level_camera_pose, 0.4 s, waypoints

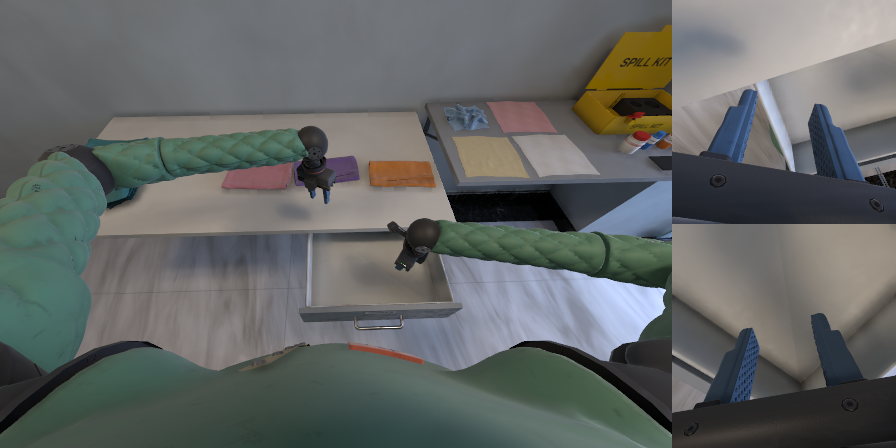R 222 741 343, -2 99 12, 56 -9 83, 44. L -54 622 519, 5 100 -3, 88 -6 -48, 43. Base. Head 0 56. Camera 1580, 0 83 55, 100 0 0
R555685336498599512556491583044 L486656380505600497588494452043 B500500500 E500500

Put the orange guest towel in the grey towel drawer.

R573677371493600501581505559047 L506661401509600497594490469043
